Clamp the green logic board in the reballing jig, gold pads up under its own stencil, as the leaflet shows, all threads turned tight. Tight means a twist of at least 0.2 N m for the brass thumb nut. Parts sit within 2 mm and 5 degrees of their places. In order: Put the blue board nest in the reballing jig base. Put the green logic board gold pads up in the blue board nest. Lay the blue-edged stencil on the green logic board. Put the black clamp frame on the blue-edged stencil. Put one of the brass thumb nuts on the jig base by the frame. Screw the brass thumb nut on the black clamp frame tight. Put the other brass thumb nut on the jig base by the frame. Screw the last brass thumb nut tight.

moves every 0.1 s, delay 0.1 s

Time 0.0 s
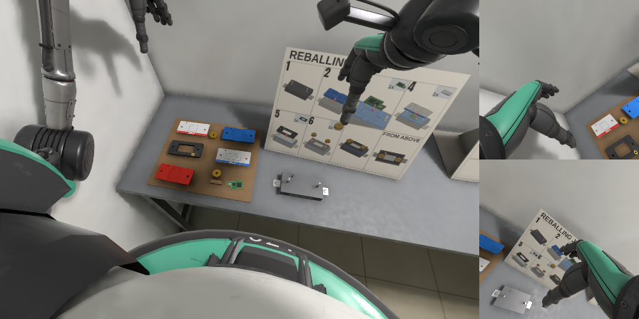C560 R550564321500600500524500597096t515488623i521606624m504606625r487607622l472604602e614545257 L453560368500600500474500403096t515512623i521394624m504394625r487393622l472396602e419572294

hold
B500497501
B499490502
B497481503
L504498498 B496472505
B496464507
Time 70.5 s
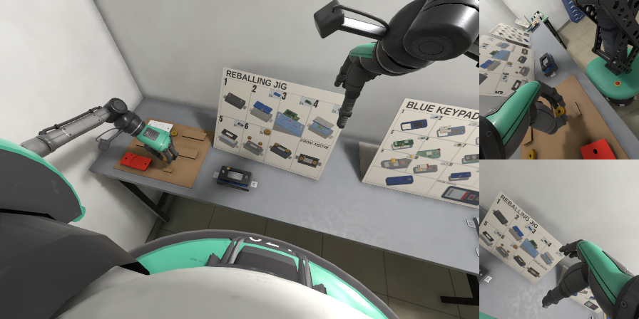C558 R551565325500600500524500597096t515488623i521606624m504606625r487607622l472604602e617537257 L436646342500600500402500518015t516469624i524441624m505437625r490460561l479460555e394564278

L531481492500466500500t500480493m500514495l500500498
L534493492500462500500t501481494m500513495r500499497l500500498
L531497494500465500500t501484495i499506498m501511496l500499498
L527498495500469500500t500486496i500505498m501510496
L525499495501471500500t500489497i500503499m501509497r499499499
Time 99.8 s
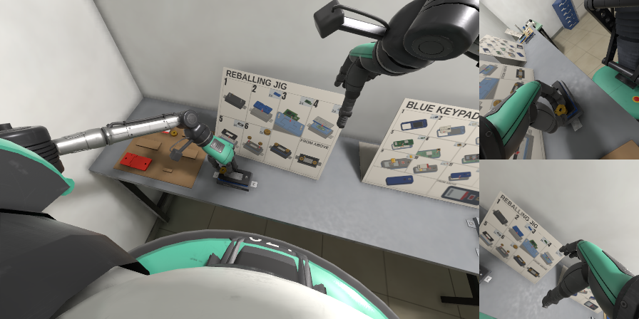C558 R551565325500600500524500597096t515488623i521606624m504606625r487607622l472604602e617537257 L487650331500600500415500553015t515468624i524437625m506438625r490457556l478459551e413568295

L501498500499555500500t502479493
L501498500500555501500t502481493i498511496m500509496e547496525
L501498500500554501500
L501498501500554501500t502482494i498510497m500508497e542490518
L501498501500555501500
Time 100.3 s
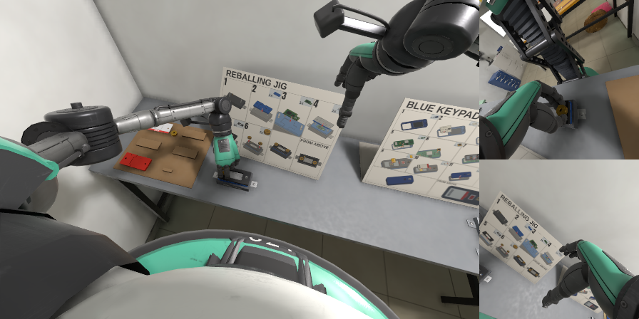C558 R551565325500600500524500597096t515488623i521606624m504606625r487607622l472604602e617537257 L488650331501600499501501600015t515468624i524437625m505438625r490457556l478459551e437566307

L500498501501555501500
L500498501501554501500
L500498501501548502500e514491506
L500498501501538502500t501484494
L500498501500524501500
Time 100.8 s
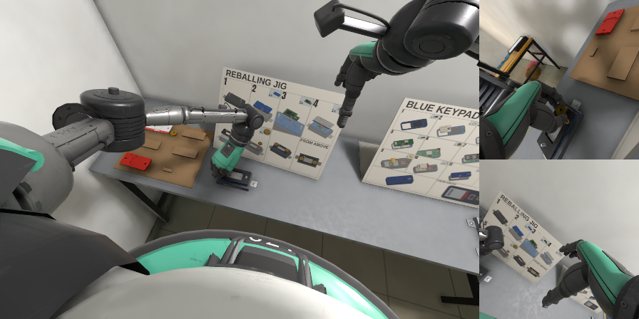C558 R551565325500600500524500597096t515488623i521606624m504606625r487607622l472604602e617537257 L488650331500600500580500559016t515468624i524437626m505438626r490457556l478459551e446562310

L500498501500510500500t501484495
Lt502483494
Lt502481494i498511496m501509496
hold
Lt501490497i499505498m500505498
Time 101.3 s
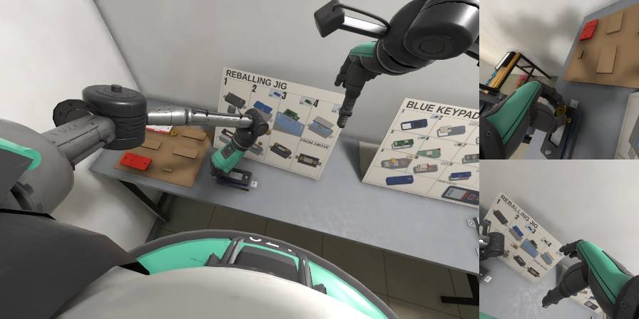C558 R551565325500600500524500597096t515488623i521606624m504606625r487607622l472604602e617537257 L488650331500600499586501552016t514468624i524437625m505438625r490457556l478459551e447562310

L500498501501498500500t500500499i500500501m499500500
L500498501501493500500t500501500i500499500m499499500
L500498501500484500500t500502500i500499500m500499500
L499499501500470499500t500502500i500498499m500498499
L500500500501455499500t500503500i500497500m500498499
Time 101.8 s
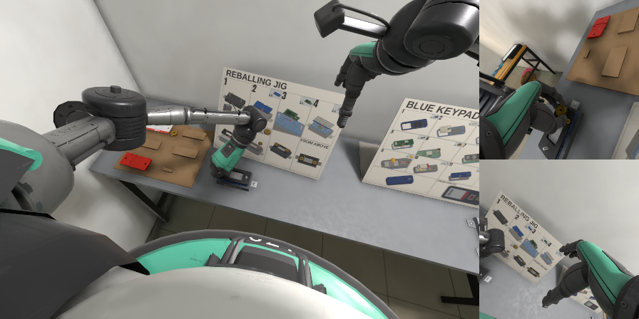C558 R551565325500600500524500597096t515488623i521606624m504606625r487607622l472604602e617537257 L488650331500600500570501571021t514470624i524435626m505434626r490457556l478459551e446563310

L500501499501445499500t501506500i499493499m501494499r500500503l500500502
L499501500500442499500i500495500r500501503l500501503e473505494
L498501500500442499500i500497500r500502507l501502506
L498500500500442499500t500502500m501499500r500501505
L498500499500442499500l500500503
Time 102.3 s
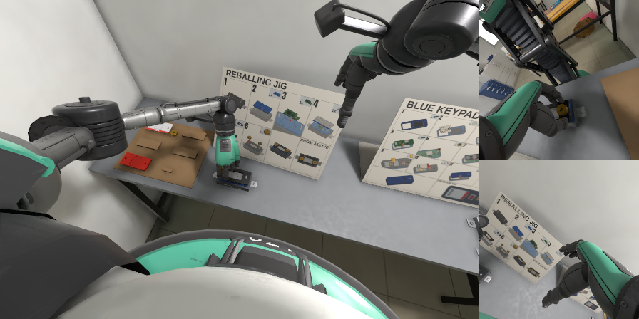C558 R551565325500600500524500597096t515488623i521606624m504606625r487607622l472604602e617537257 L487650331500600500472500596032t515476624i524429625m506429625r490459562l479461556e431567305

L499500499501441499500r500500502l500500502e449501477
L499500498501441499500r500500502l500500502
L499500498501441499500
L500501498501446499500r500500502
L500500499501453499500l500500501e470489482
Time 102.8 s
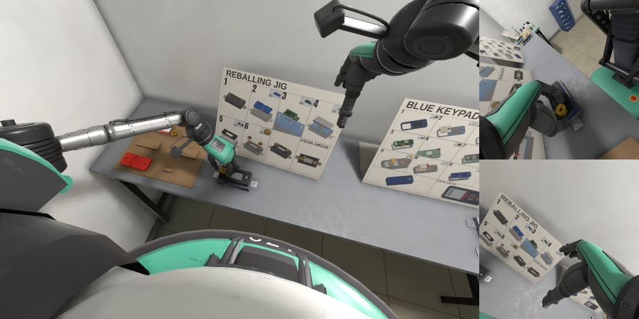C558 R551565325500600500524500597096t515488623i521606624m504606625r487607622l472604602e617537257 L487650331499600500402499521033t515477624i524429626m506429625r490459565l478461559e407566292

L500500499501457499500r500501501e477493483
L501500498501460499500e484507475
L502500497501461500500e490519468
L501500498502461500500
L501500499502458500500
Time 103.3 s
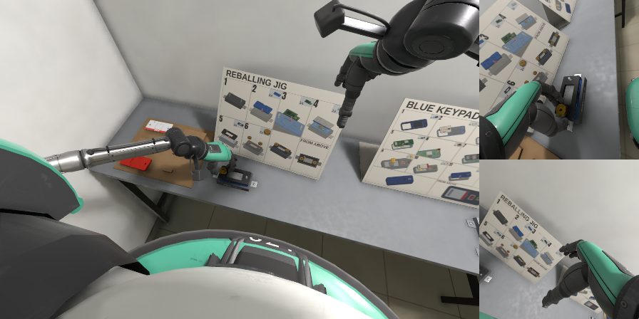C558 R551565325500600500524500597096t515488623i521606624m504606625r487607622l472604602e617537257 L487650330500600499415499448033t515477624i524429626m506429625r490460566l478461560e399570279

L502499499502453500500e513536460
L501499500502448500500
L501499500502444500500
L501499499502441501500
L501499499502441501500e562535475
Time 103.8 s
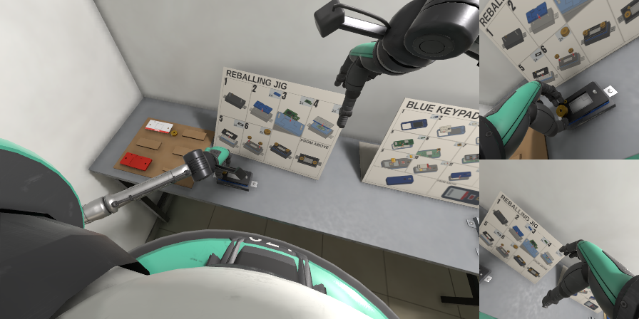C558 R551565325500600500524500597096t515488623i521606624m504606625r487607622l472604602e617537257 L487650331501600499495499400033t515477624i524429625m506429625r490460566l478461560e415591259

L502499498501446501500
L502498499501457501500
L502499499501472502500
L502499499500487502500
L501499499500496501500
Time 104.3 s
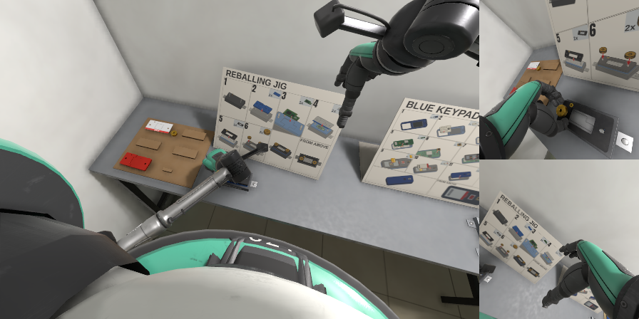C558 R551565325500600500524500597096t515488623i521606624m504606625r487607622l472604602e617537257 L488650330500600500558500419033t515477624i524429625m506429625r490460566l478461560e437598254

hold
hold
Lt500497501i500505500m500504500
Lt500491501m500510500
Li500506500
Lt500495500i500506500m500505500
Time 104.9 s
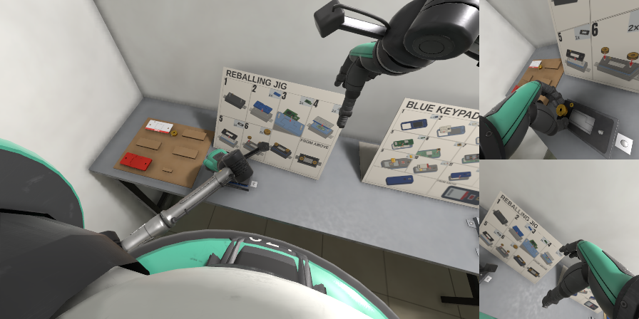C558 R551565325500600500524500597096t515488623i521606624m504606625r487607622l472604602e617537257 L488650330499600500559501419023t515472625i524433626m506434625r490460566l478461560e438599254

Lt501498499i500502499m500501499
Lt501489496i499505498m500505497r500500499l501500499
Lt502482494i498507497m500509496r500500497l501500497
Lt502478492i498510497m500511496
L500499500500504500500t503475490i498512496m499513495r500500497
L500499501500513500500i498513496r500500497l500500498
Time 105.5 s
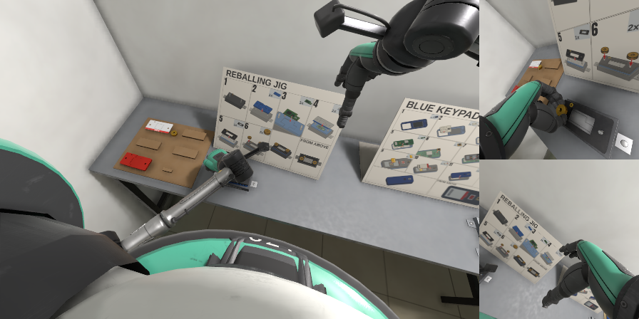C558 R551565325500600500524500597096t515488623i521606624m504606625r487607622l472604602e617537257 L488650330499600500558501419016t515467624i524436625m506436625r490460563l479460557e437598254

L499500501500525500500l500500498e468493504
L499500501500541500500t503474490i498513496m500513495r500500497l501499498
L498500501499553500500t503472488i498514496m500514494r500500497l501499498
L498500502499558500500t503470486i498514495l500499498e440466523
L499501502499558500500t502470487r500499498l500500498
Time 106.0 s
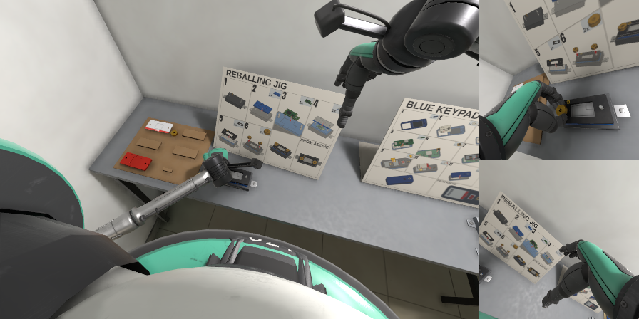C558 R551565325500600500524500597096t515488623i521606624m504606625r487607622l472604602e617537258 L488650330499600500493500400015t516467624i524437625m505438625r491460559l479460554e412589261

L500501501499557499500t502472489i498512496m500512495l500500498
L499501501498554499500t501475490i498511496m501511495r499499499l500499498
L499500501499547499500t502476491i498509497m501510496r499499499
L499500501499541499500t502478492m501509496
L499500501499539500500t501479492i499508497r500499499e502476533
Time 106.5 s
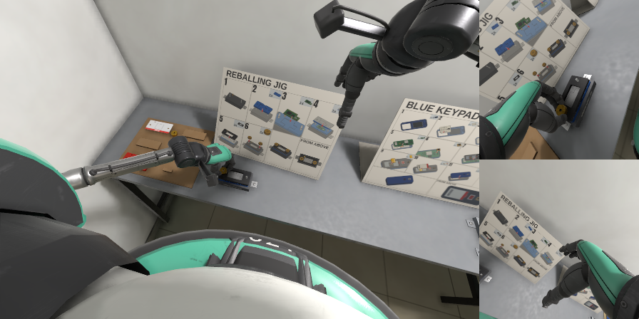C558 R551565325500600500524500597096t515488623i521606624m504606625r487607622l472604602e617537257 L487650330500600501414500450015t515468624i524437625m506437625r490459557l478458551e399569280

L499500501499538500500r500499499
L500500501499537499500i499509497
L500499501498539499500t501476491i498511497m499512495r500499499
L501499501499547500500t502473489i497513496m499513494
L501499501499555500500
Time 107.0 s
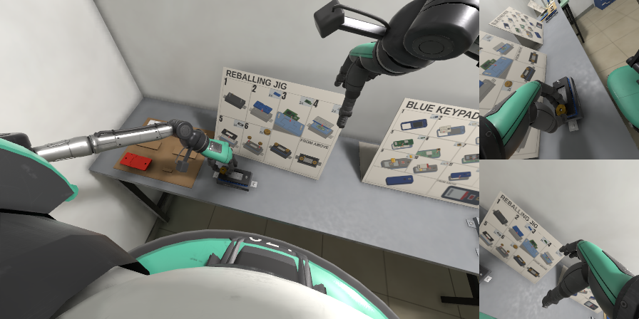C558 R551565325500600500524500597096t515488623i521606624m504606625r487607622l472604602e617537257 L487650331500600500402500519015t515467624i524436625m506437625r490458556l478458551e408567292

L501499501499558500500
L501499501499558500500
L501498500499558501500e550496526
L502498500499558501500
L502498500500558501500t501474490m500512495e545490519
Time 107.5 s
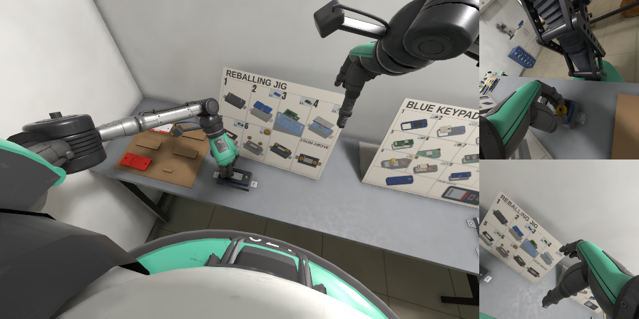C558 R551565325500600500524500597096t515488623i521606624m504606625r487607622l472604602e617537257 L487651331501600500470501596015t515467624i524436625m506437625r490457556l478458551e432568304

L501498500500557502500
L501498500500557502500
L501498500500555502500t501476490i498512496e521491507
L500498500500545501500t501477491i498511496m500512495
L500498500500531501500t501478491m500511495
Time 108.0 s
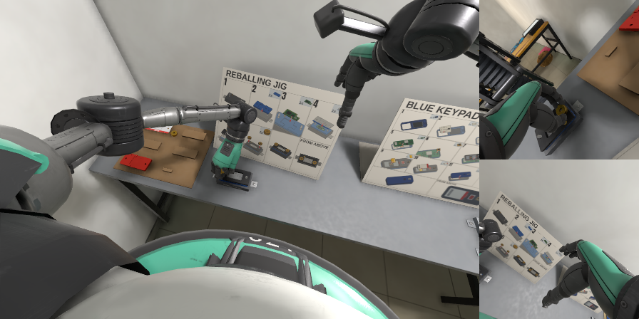C558 R551565325500600500524500597096t515488623i521606624m504606625r487607622l472604602e617537257 L488651331500600499567500574015t515467624i524436625m506437625r490457556l478458551e446563309

L500498501501516501500i499511497
Lt500486495i499507498m500508497
Lt500485495
Lt501483494i498508497m500509496
Lt501487496i499506498m500507497
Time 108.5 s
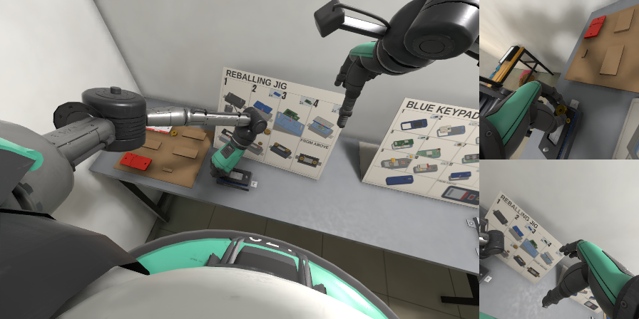C558 R551565325500600500524500597096t515488623i521606624m504606625r487607622l472604602e617537257 L488651331500600500581500558016t513467624i524436625m506436625r490457556l478458551e446563310

L500498500500499500500t501496499i500502499m500502499
L500498500500496500500t500501500i500499500m500499500
L500499500500488500500t500501500i500499500m500499500
L499499500500477500500t500502500i500498500m500499500
L499499500500462500500t500502500i500498500m500498500
L500500500500451499500t501508500i500494500m500494500r500501502l500501501
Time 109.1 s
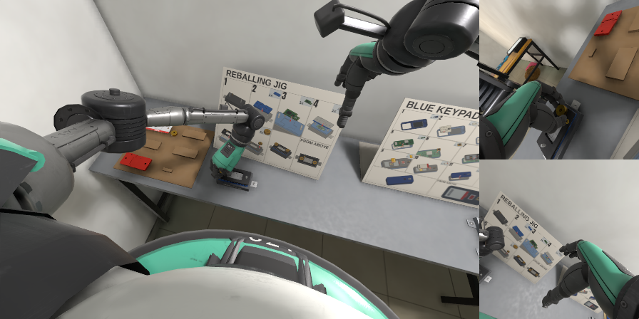C558 R551565325500600500524500597096t515488623i521606624m504606625r487607622l472604602e617537257 L488650331500600500564501577021t513470624i524434625m506434625r490457556l478458551e445564309

L499501500501446499500r500501504l500501503e476505494
L498501500501445499500i500497500m501497500l500501503
L499500500500445499500t501502500r500501506l501501506
L498500499500445499500l500501504e455504484
L499500499501445499500r500500504l500500503
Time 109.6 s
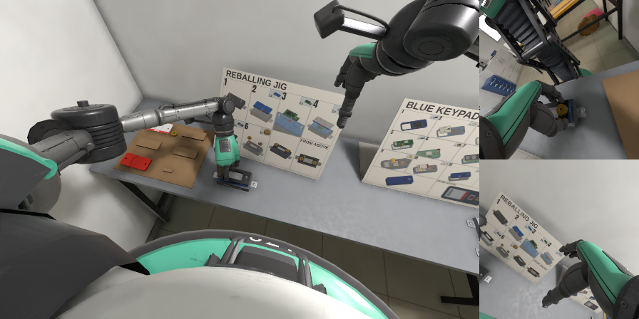C558 R551565325500600500524500597096t515488623i521606624m504606625r487607622l472604602e617537257 L488651331500600500468500595033t514477624i524429625m506429625r490459562l479460556e428568303

L499500499501444499500r500500502l500500502
L499500498501444499500r500500502
L499500498501446499500e457493475
L500500499501450499500
L500501499501454499500r500501501l500501501
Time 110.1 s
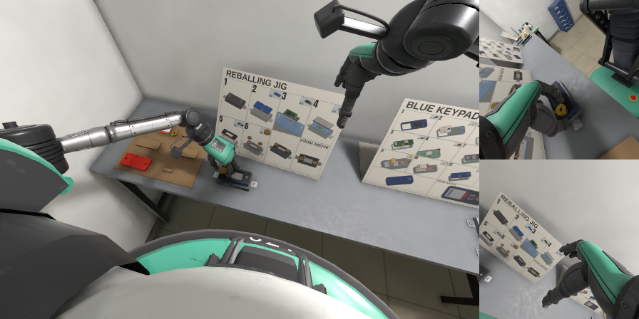C558 R551565325500600500524500597096t515488623i521606624m504606625r487607622l472604602e617537257 L487650331499600500403499522033t515477624i524429625m507429625r490459565l478460559e405566291

L500500498501458499500
L500500498501462499500e486501482
L501500498501465500500
L501500498501464500500l501500500
L501500499502460500500
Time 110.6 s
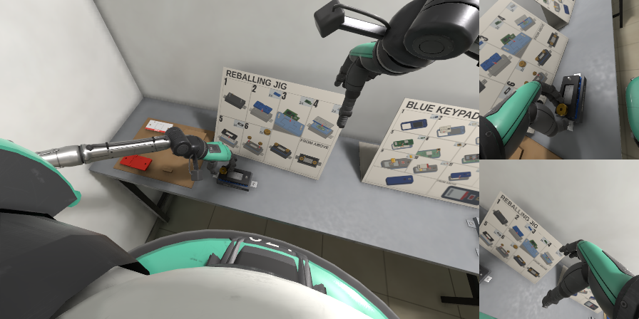C558 R551565325500600500524500597096t515488623i521606624m504606625r487607622l472604602e617537257 L487650331500600499413499451033t515477624i524429625m507429625r490460566l478461560e399568281

L501500499502457500500
L501500499502452500500
L501500500502447500500
L501499499502444500500
L502499499501444501500
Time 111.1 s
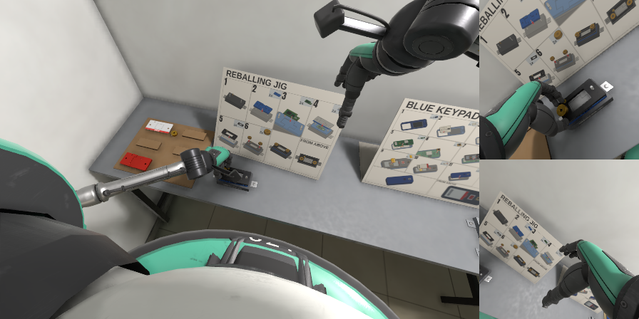C558 R551565325500600500524500597096t515488623i521606624m504606625r487607622l472604602e617537257 L487650331501600500482500402033t515477624i524429625m507429625r490460566l479461560e411587264

L502499499501444501500
L502500498501445501500
L503499498500454501500
L503499498500465501500e541507503
L501499499500480501500
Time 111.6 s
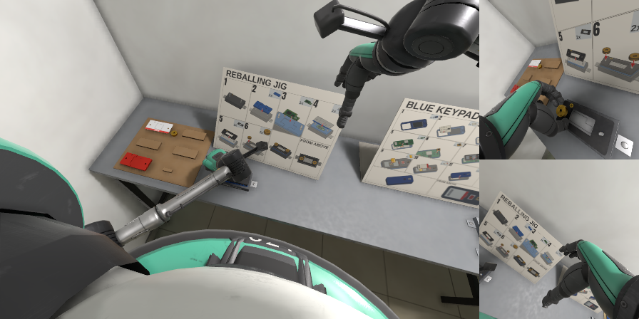C558 R551565325500600500524500597096t515488623i521606624m504606625r487607622l472604602e617537257 L488650331501600500569499428033t515477624i524429625m507429625r490460566l479461560e439598260

L500499500500493501500
hold
hold
hold
hold
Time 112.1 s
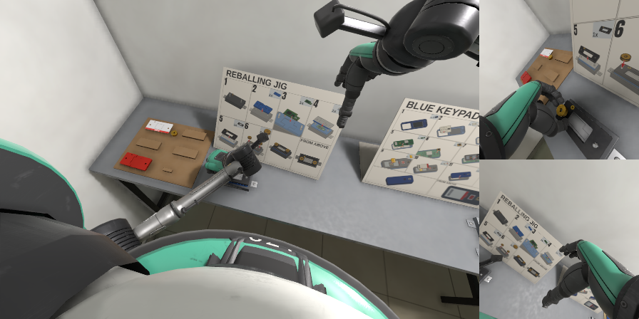C558 R551565325500600500524500597096t515488623i521606624m504606625r487607622l472604602e617537257 L488650331500600500577500436033t515477624i524429625m507429625r490460566l479461560e442598260

hold
L501499501
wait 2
Lt500499500i500501500m500502500
Lt500493500i500506500m500508500
Lt500489500i500511500m500511500
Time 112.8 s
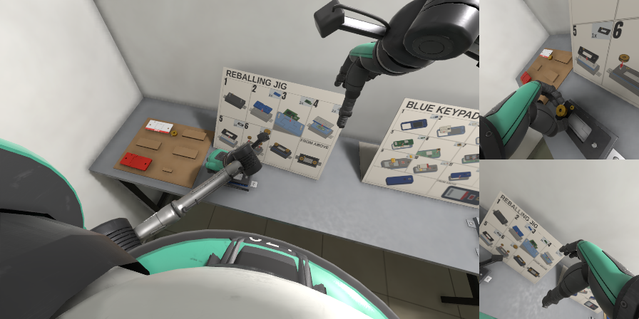C558 R551565325500600500524500597096t515488623i521606624m504606625r487607622l472604602e617537257 L488650331500600500577500436030t515476624i524431625m507431626r490460566l479461560e442598260

Lt501493499i499503500m500504499r500500499l500500499
Lt502482495i498507498m499508496r500500497l500500498
Lt504471487i497513494m499514492l500500497
Lt504467485i498516494m499517492r500500497l501500497
L499500500500507500500t504466484i498518493m499518492r500500497
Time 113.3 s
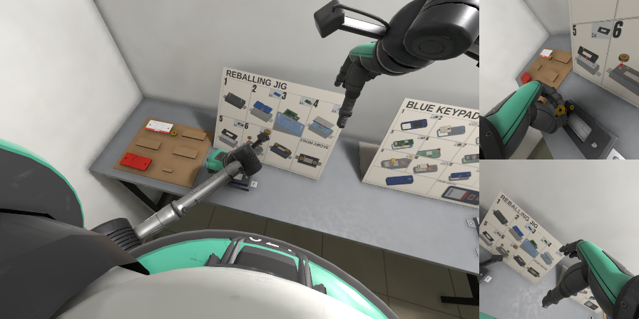C558 R551565325500600500524500597096t515488623i521606624m504606625r487607622l472604602e617537257 L488650331500600500577500436016t515468623i523436625m506436624r490460563l479461557e442598260

L499499500500517500500r500500497l501499497
L498500500500531500500r500500497
L498500500500543500500r500500497l500500498
L498500501500549500500r500499497l500500498e444481507
L498500501500551500500
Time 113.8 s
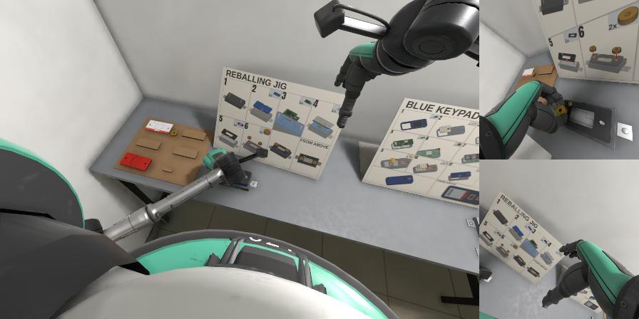C558 R551565325500600500524500597096t515488623i521606624m504606625r487607622l472604602e617537258 L488650330500600500526500403014t518467623i524438624m505438624r491460559l479461553e422593261

L498500502500551500500
L498501502499551500500t499467484m501515493r499499499l500499499e455465523
L499501502499551500500
L499501502499551500500
L499501501499546500500t499467484i497516494m500514493r500499499l500499499
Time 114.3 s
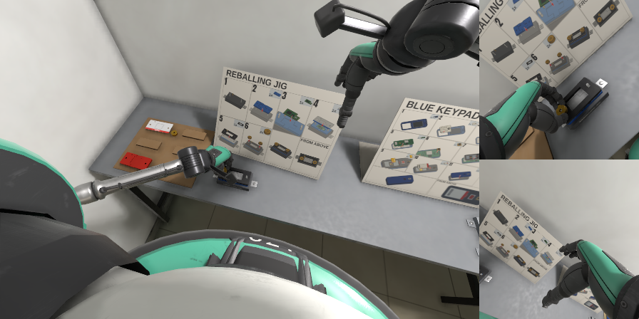C558 R551565325500600500524500597096t515488623i521606624m504606625r487607622l472604602e617537258 L488650330499600500436500423014t517467623i524438624m506438624r490459557l479459552e401575274

L499501501499541500500
L499501501499538499500
L499501501499536499500t499467484m500515493r500498499e505477530
L499500502499535500500
L500500502499536500500
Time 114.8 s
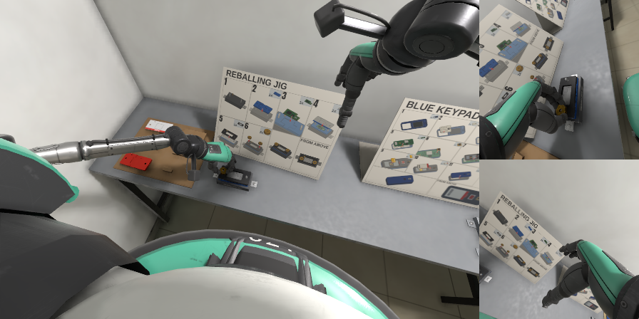C558 R551565325500600500524500597096t515488623i521606624m504606625r487607622l472604602e617537257 L487650331500600501402500483014t516467623i524437624m506438624r490457556l478459551e401563289

L500500501499539499500
L501499501499541499500
L501499501499538500500
L501499501499533500500
L501499501499528500500
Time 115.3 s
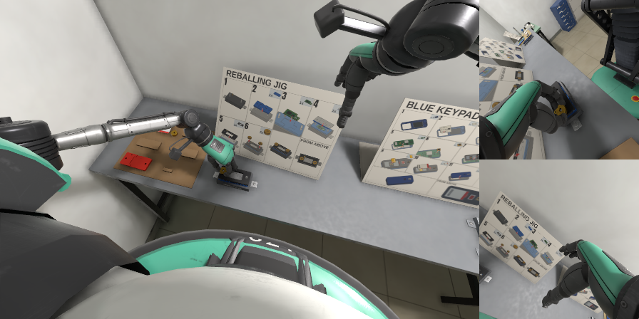C558 R551565325500600500524500597096t515488623i521606624m504606625r487607622l472604602e617537257 L487650331501600500413501549014t516467623i524437624m506437625r490457556l478459551e412566296

L501499501500522500500
L501499500500513500500t499468484
hold
hold
hold
